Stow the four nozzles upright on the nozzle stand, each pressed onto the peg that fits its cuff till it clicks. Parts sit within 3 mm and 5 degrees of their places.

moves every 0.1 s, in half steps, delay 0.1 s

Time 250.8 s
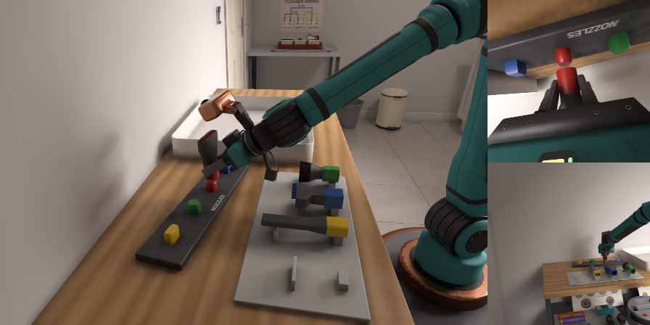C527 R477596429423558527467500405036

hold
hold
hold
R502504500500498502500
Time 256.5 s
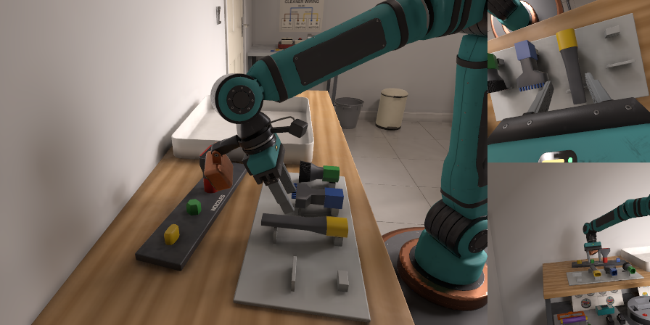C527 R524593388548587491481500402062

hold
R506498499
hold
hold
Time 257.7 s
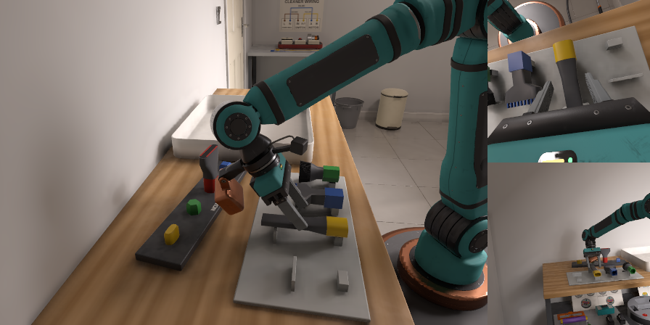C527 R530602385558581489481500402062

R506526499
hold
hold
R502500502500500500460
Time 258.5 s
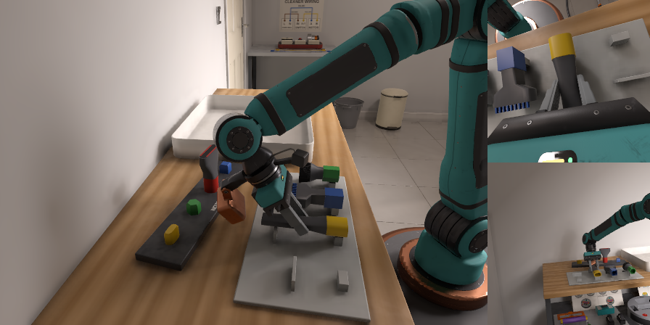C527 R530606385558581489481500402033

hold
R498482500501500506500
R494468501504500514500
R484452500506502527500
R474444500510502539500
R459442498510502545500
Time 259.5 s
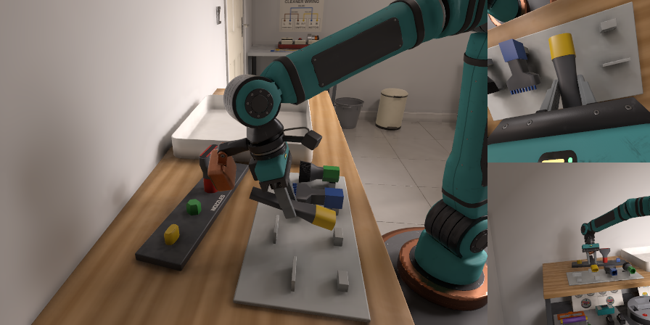C527 R520594384528596496478502402033

R418454493513504551500
R412458494513504551500
R408462493511502553500
R406466493511502553500
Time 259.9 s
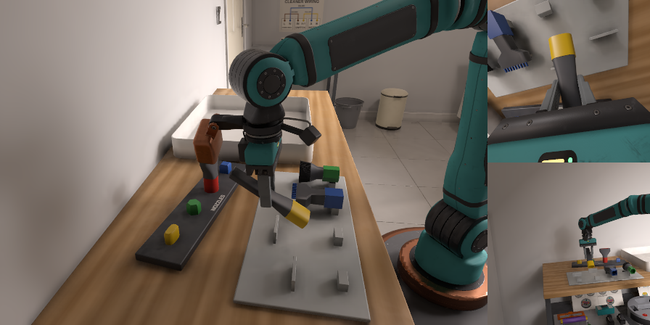C527 R509588383505600502476503403033

R404468495513502553500
R404470495513504551500
R404474495513504551500
R404478495513504551500
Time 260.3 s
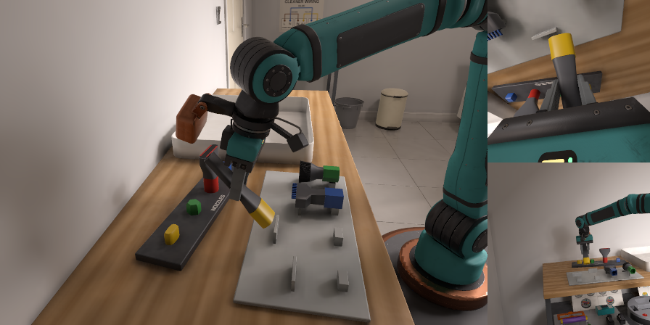C527 R494583382478597509474503404033

R405482497513504553500
R407488501513504553500
R411492500513502553500
R417496501513502553500
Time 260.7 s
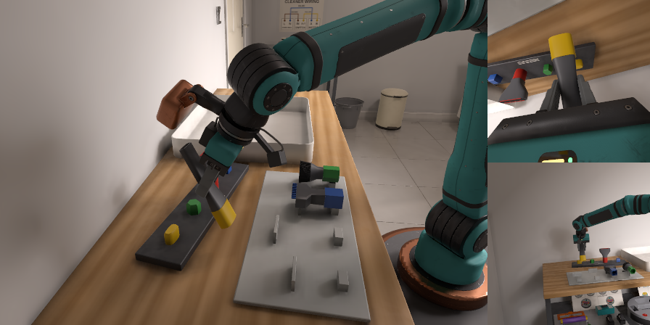C527 R479580382453587517471503404033

R421500501513502551500
R430502502511502549500
R438506503510502545500
R458504504507502533500
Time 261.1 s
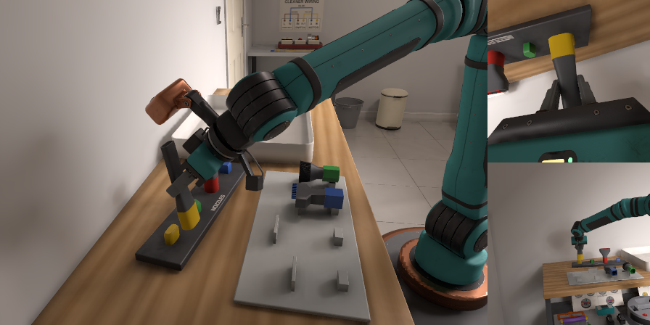C527 R466580382432570523469501405033

R478502501505500520500
hold
hold
hold
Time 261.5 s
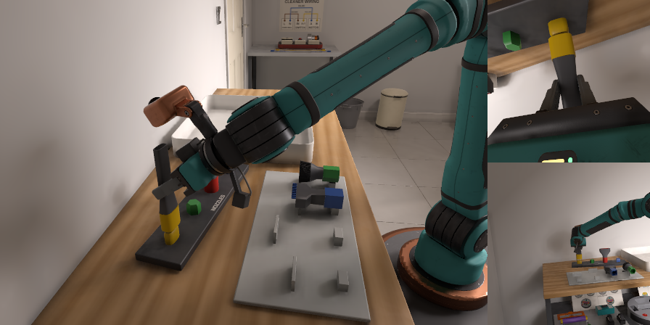C527 R461581382423559526468500405033

hold
R502504500
R502510500502498500500
R502516500
R502520500
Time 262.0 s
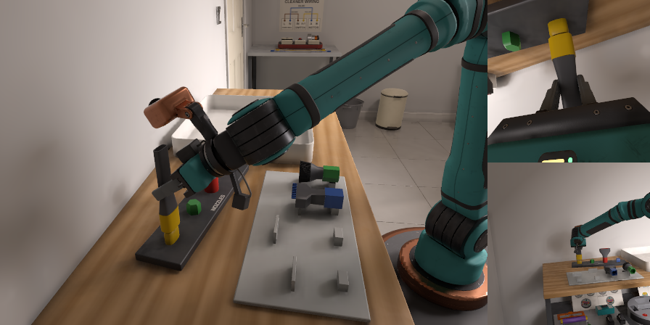C527 R460582382423559526468500405033

R504524499
R504528501
R504530501
R502530502
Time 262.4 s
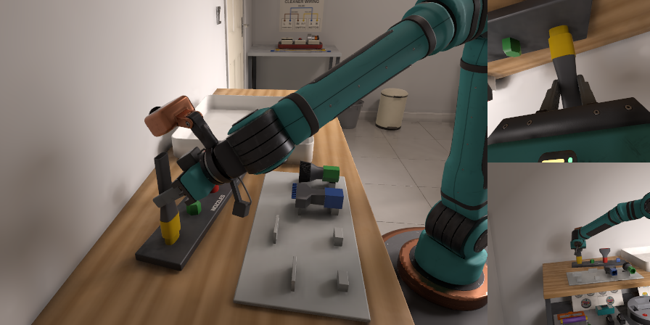C527 R460586382423558526469501405033

R502530502
R502524500
R502522502
hold
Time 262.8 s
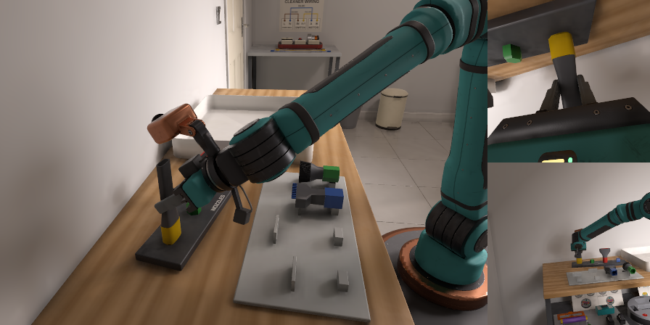C527 R461589382422558525469500405033

hold
hold
R502502502
R502496502
R502494502
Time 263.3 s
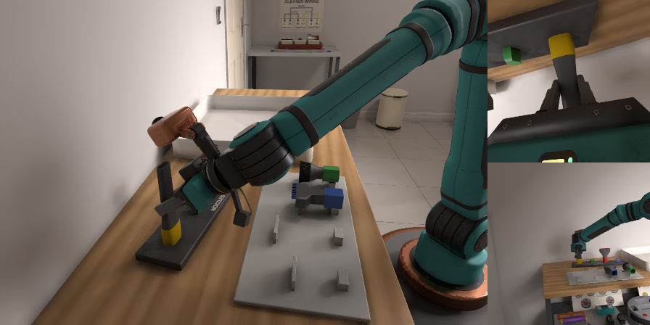C527 R461590382423558525469500405033

hold
R504494501
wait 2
R504496501
R502498502500500500529
hold
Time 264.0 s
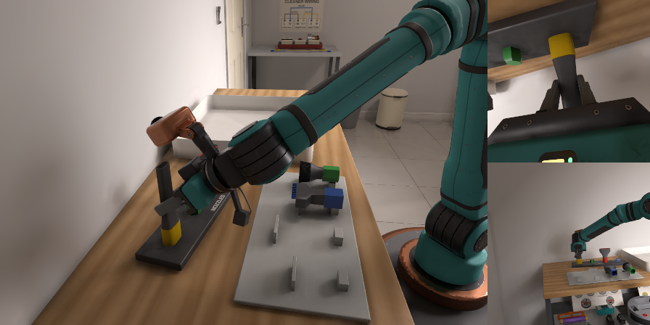C527 R460590382423558525469500405033

hold
hold
R502498500
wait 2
R527494494497498490500
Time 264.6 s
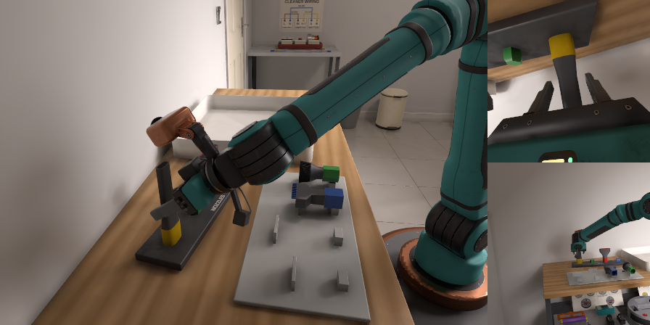C527 R460590382423559525469501405062

R555490490495498478500
R587486490491498467500
R610484493490498457500
R623488499487496451500
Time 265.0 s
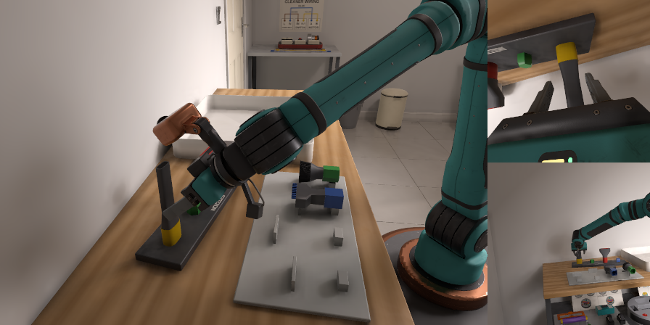C527 R468589381430567523470501405062

R628490506487496447500
R630492516484496446500
R629494524484496446500
R626496533484496446500
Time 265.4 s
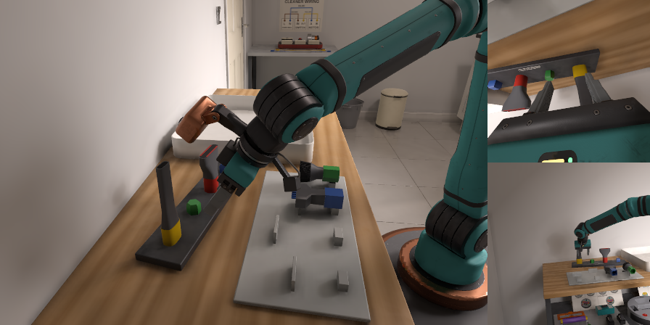C527 R490588383453587516472502404062

R623498539486496445500
R619500544486496445500
R618500546486496445500
R614502549486496445500
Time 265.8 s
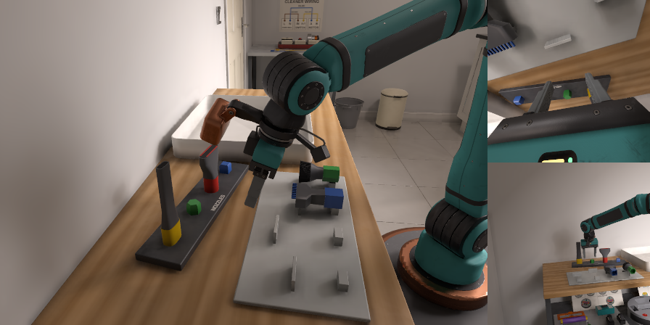C527 R506588388476597509475503403062

R610504551486496445500
R604506552486496445500
R600508553486496445500
R596508551486496445500
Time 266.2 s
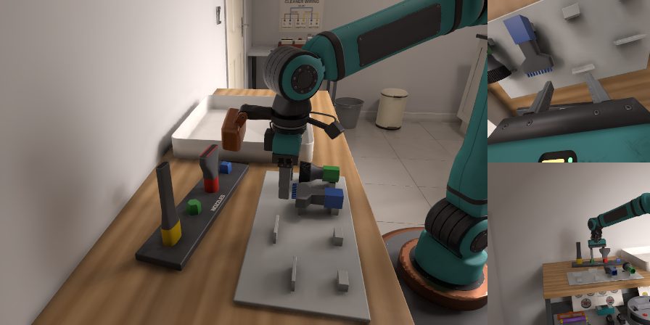C527 R523590396504600501478502403062

R592510548489498447500
R587512546489498447500
R583514543489498447500
R576514538489496447500
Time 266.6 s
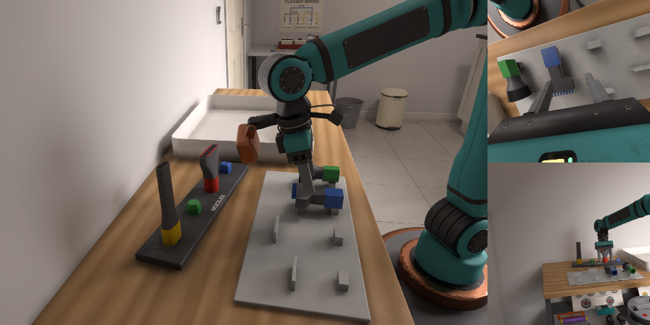C527 R537592403531595495480501402062

R565514533489496451500
R547510522491498463500
hold
hold
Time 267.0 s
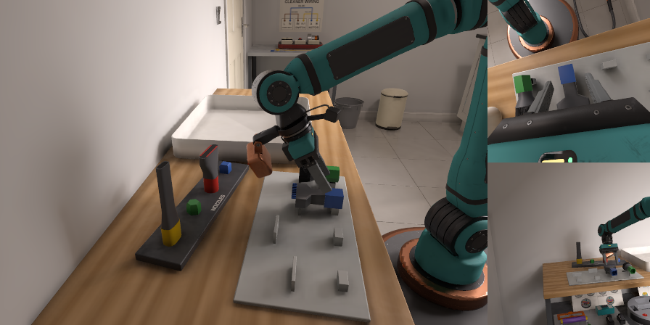C527 R546594407553584490481500402062

hold
hold
hold
hold
R510514501
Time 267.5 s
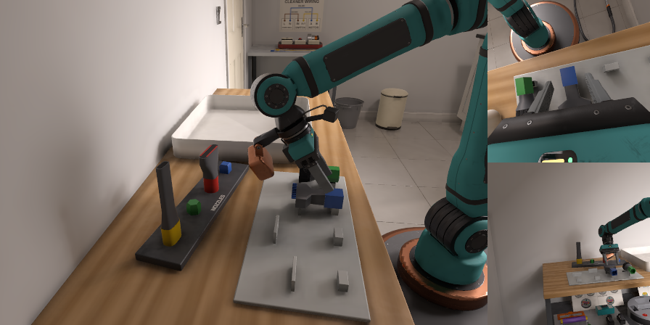C527 R547594408555583489481500402062

R516530500
R520548499
R518556499
R514552500
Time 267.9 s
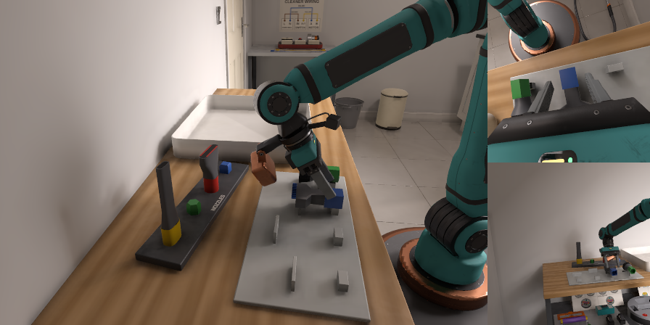C527 R548599408555583489481500402062

R510542501
R506526501
hold
hold
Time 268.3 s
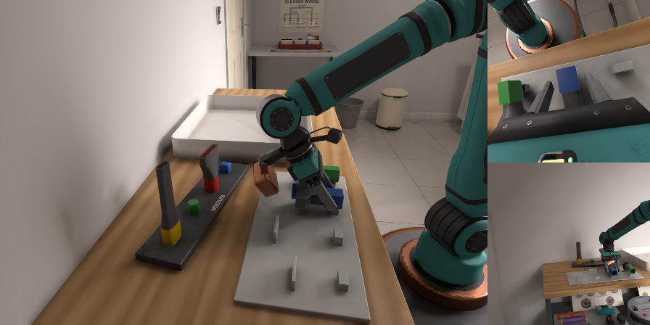C527 R550606408555583489481500402062

R502500500500498502460
R502498500500498502460
R502498500500500500460
R502498500500500500467
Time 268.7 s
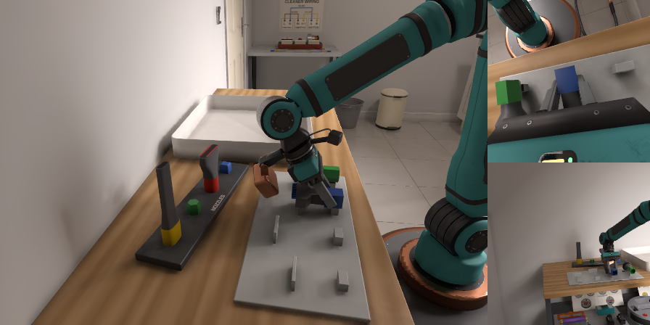C527 R550606407555583490482500402033

hold
hold
R499482504503500506500
R495466509504502514500
R484450518508502527500
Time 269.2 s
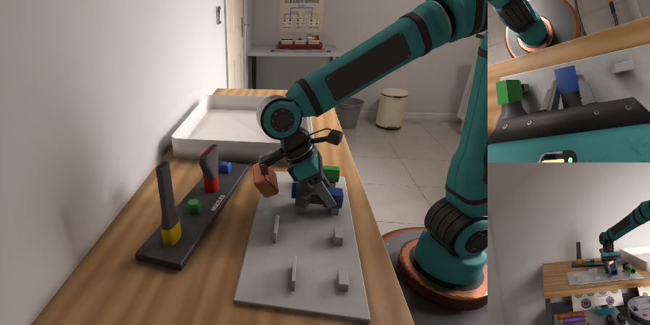C527 R549605408554583490482500402033

R476442530509502537500
R463440541512502545500
R453440551513504549500
R444444558513504551500
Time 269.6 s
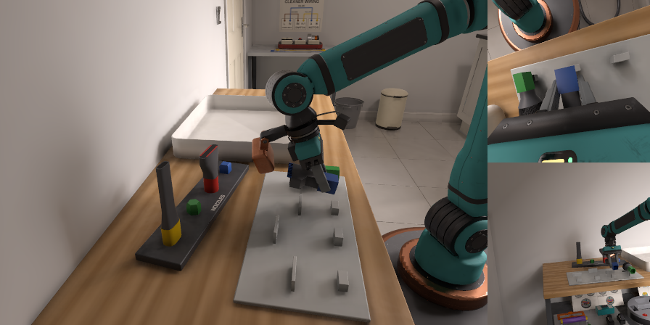C527 R545597412537593494480502402033

R436448565513504551500
R429456571513504551500
R423462573513504553500
R419470574513504553500
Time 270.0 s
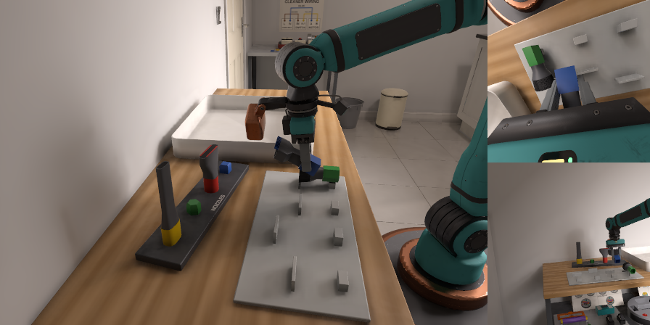C527 R535590422512599500477502403033

R416478574513502553500
R413486573513502553500
R409494571515504552500
R408500567515504552500
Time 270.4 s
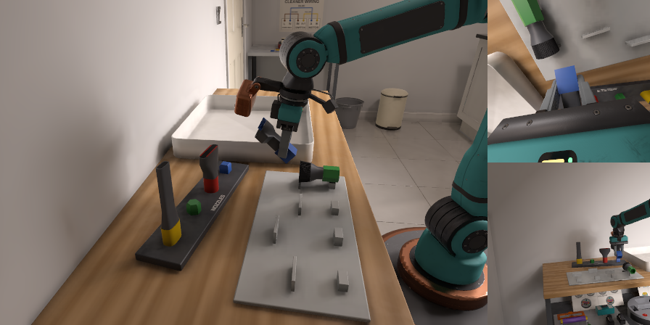C527 R522587433485599506475503403033

R408508563513504553500
R409514557513504553500
R410520553513504553500
R412524549513504553500
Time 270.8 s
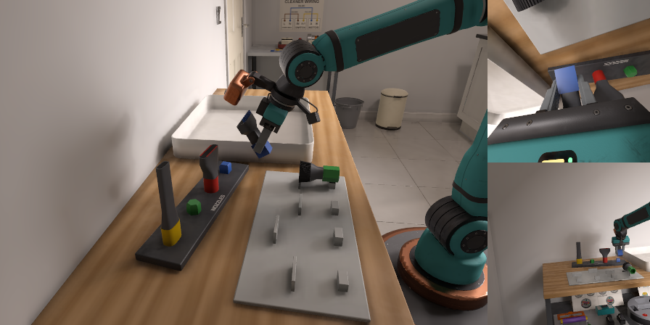C527 R505589444456589515471502404033

R417528544513502551500
R424528537513502549500
R431526530513502547500
R443522522512502543500
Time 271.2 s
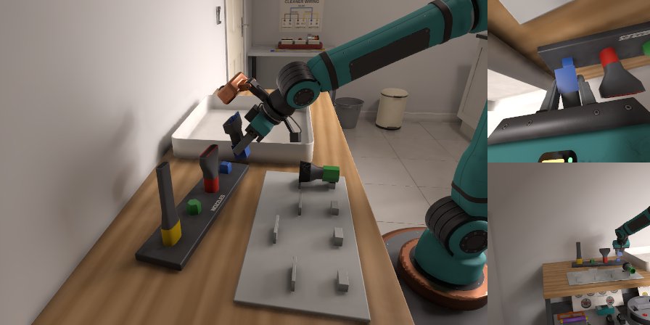C527 R494592450438575522469502405033

R452518515509502537500
R461516512506502531500
R471510506506500525500
hold
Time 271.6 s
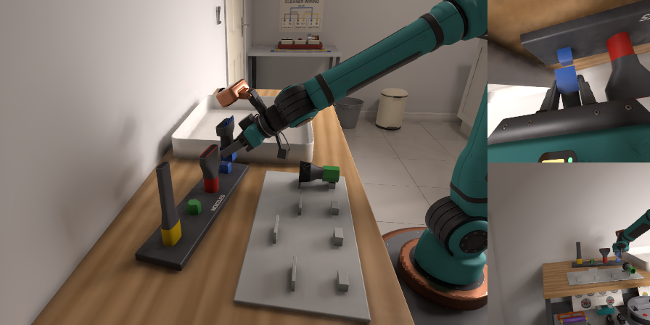C527 R486595453425560526467501405033

hold
hold
hold
hold
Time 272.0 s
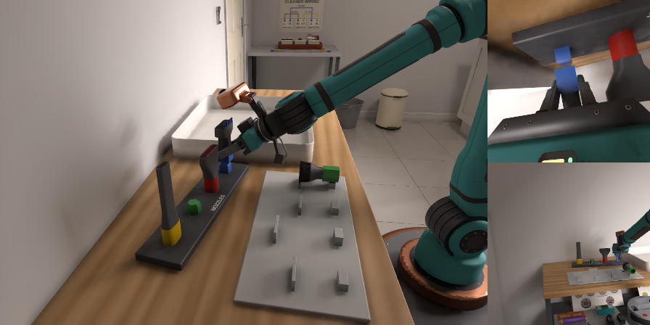C527 R485596453422556527468500405033

hold
R500504502
R500512500498498500500
R500520500
R502524500
R504526501
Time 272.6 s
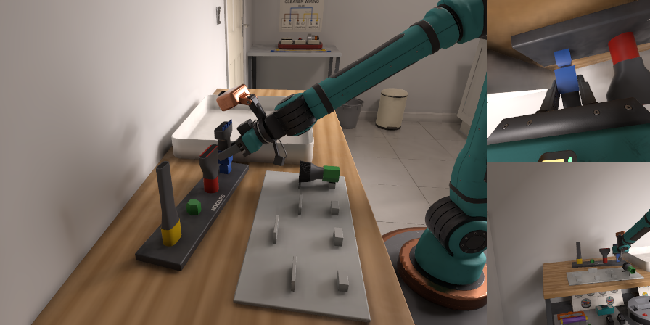C527 R484598453421556526469500405033

R504528501
R502530500
R502530502
R502532502
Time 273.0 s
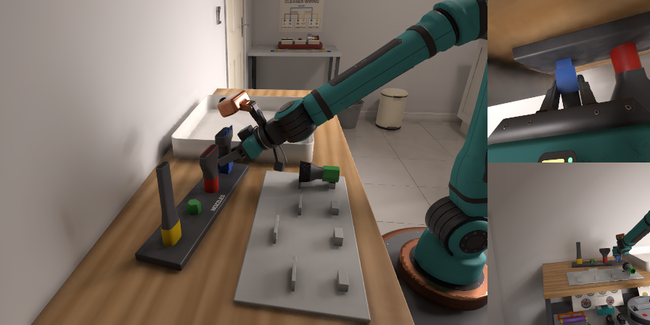C527 R484603453421556526469499405033

R502526502
hold
hold
hold
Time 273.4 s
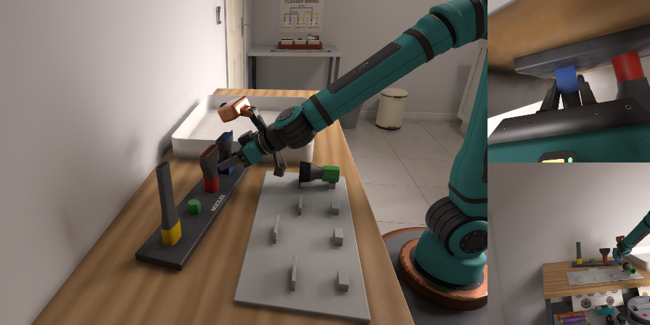C527 R484605453421555526469499405033

hold
hold
R502504502
R502496502
R502494502
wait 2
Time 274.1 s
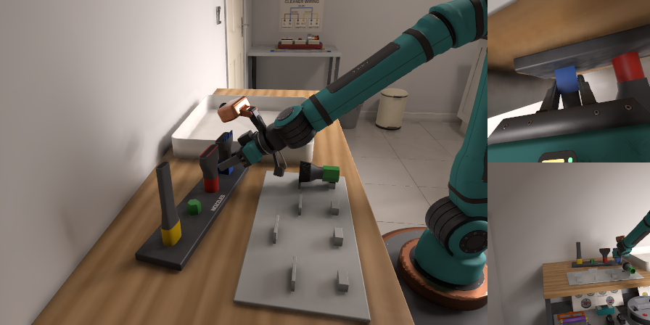C527 R484605453421556526469499405033

hold
hold
R502496502
R502498502500502500529
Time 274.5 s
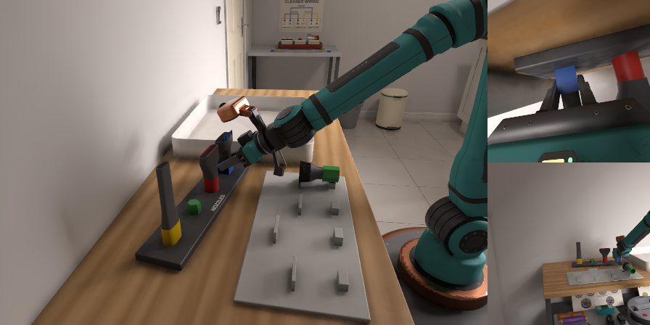C527 R484605453421556525469499405033

hold
hold
hold
hold
hold
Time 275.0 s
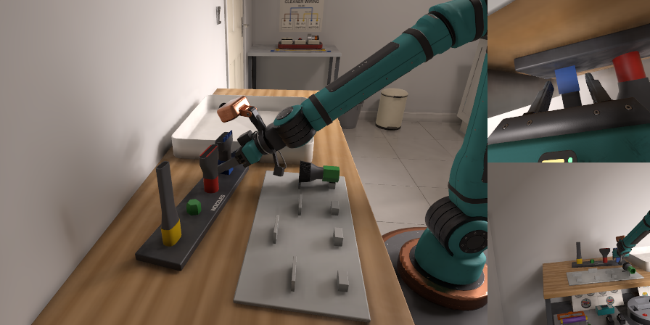C527 R484605453422556526468499405062

R520488495499500496500
R535476491499498490500
R550464485496498484500
R556456482495498480500
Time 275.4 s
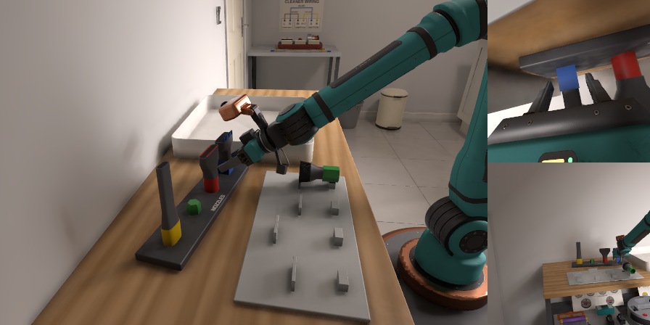C527 R487604453423559526468500405062

R558452482495498478500
R560446479495498477500
R571430476492498471500
R585412470489498465500
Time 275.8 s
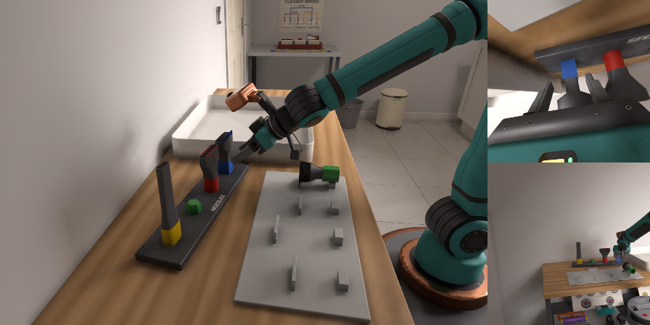C527 R496596450430567524469501405062

R596396466488496459500
R602388465485494454500
R600388468485494452500
R599394470485496448500
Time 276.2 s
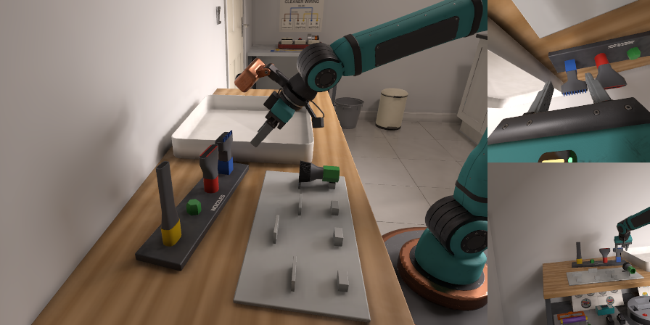C527 R510581445446582519471502404062

R593408473487496447500
R587426476486496445500
R582450480486496445500
R577470485486496445500
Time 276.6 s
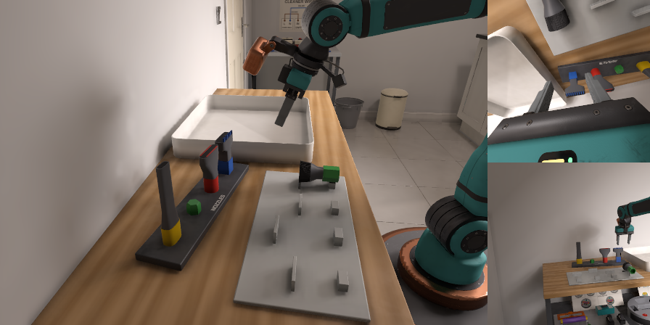C527 R524568441470595511474502404062

R573496488486498445500
R567518491487498447500
R563542491487498447500
R560560494489498447500
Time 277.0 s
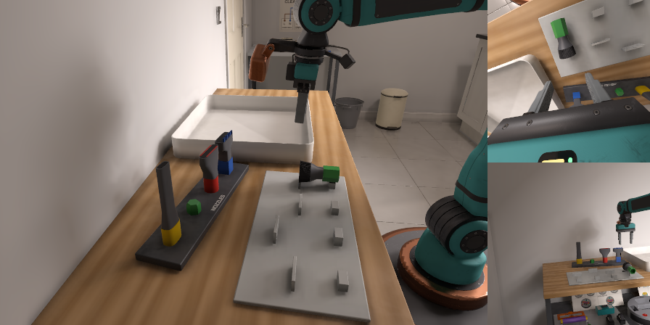C527 R535567439497600503476502403062

R558578496488498445500
R554590496488498445500
R554596496488496445500
R552594495487496447500
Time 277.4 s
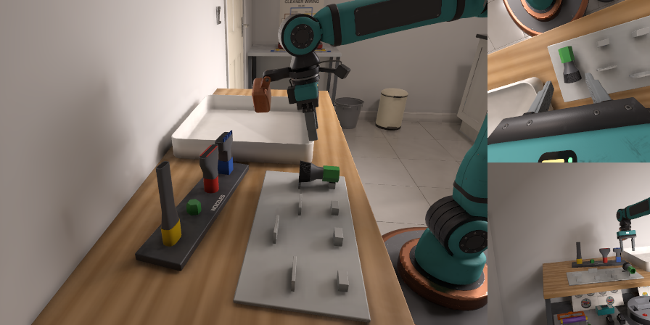C527 R544579438525597496479501402062

R550584493487496449500
R544568494489498453500
R532544496493498465500
hold
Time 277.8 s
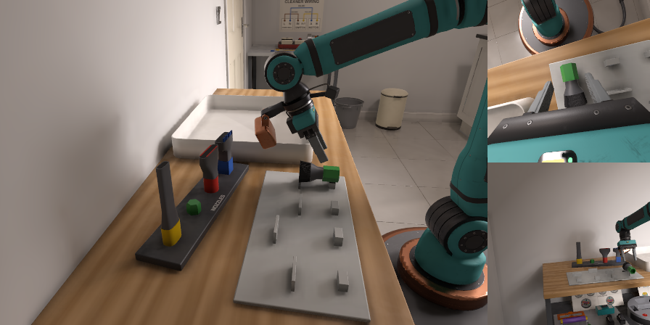C527 R551592436550586490481500402062

R510508499
hold
hold
hold
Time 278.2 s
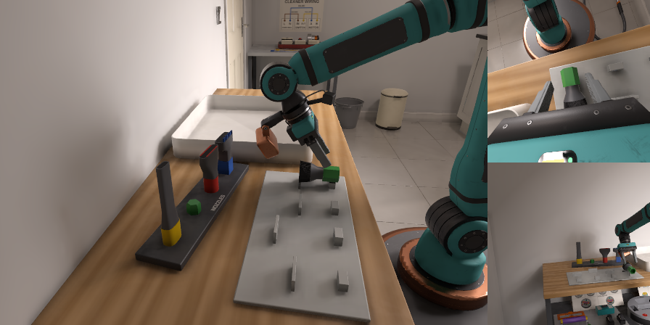C527 R552594436555583490481500402062

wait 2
R510514501
R516530500
R520548497
R518556497
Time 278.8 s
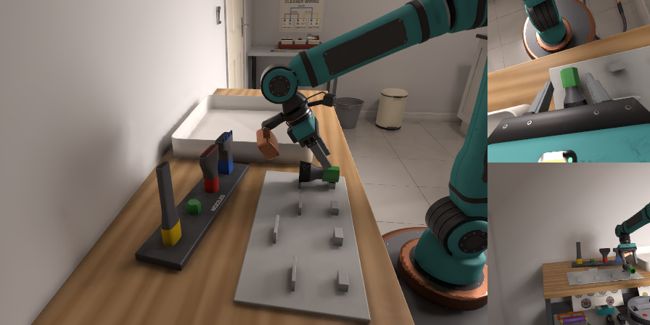C527 R553596436555583490481500402062

R514552498
R508544499
R506526499
hold
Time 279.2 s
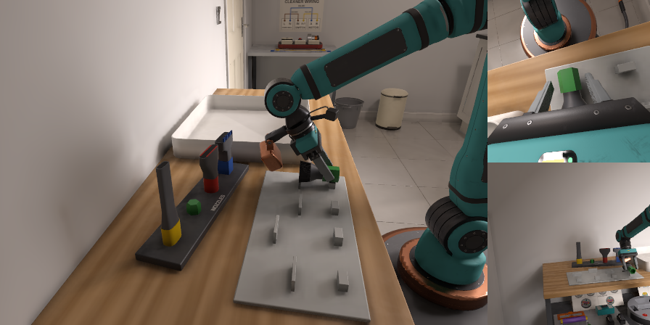C527 R555605436555583490481500402062

hold
R502500502500500502460
R502498502500500502460
R502498502500500500460
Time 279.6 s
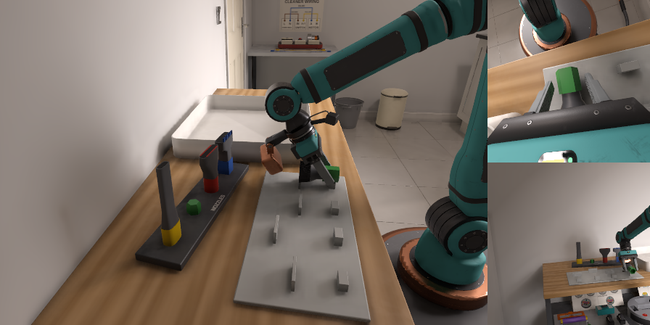C527 R555606436555583490481500402049

R502498500500500500490
R502498500500500500490
R502498500500500500490
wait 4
R495484497501500506500
R487470492502500514500
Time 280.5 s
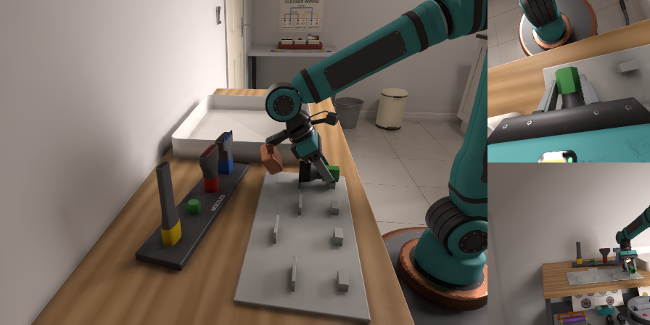C527 R555606436555583490481500402040

R469458482506502527500
R453456470510502539500
R431458457511504547500
R416462445513504549500
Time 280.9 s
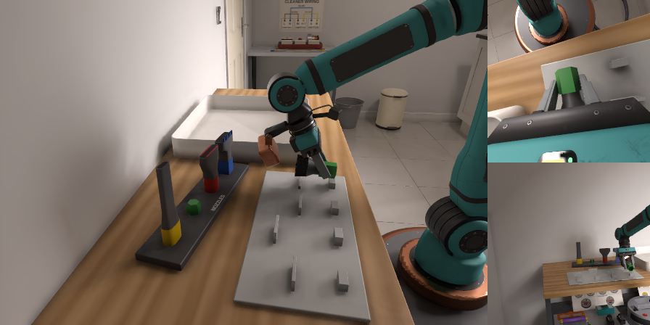C527 R551601433546589492481501402040

R400466437513504551500
R389470431511504551500
R381476430511504551500
R375480429511504551500
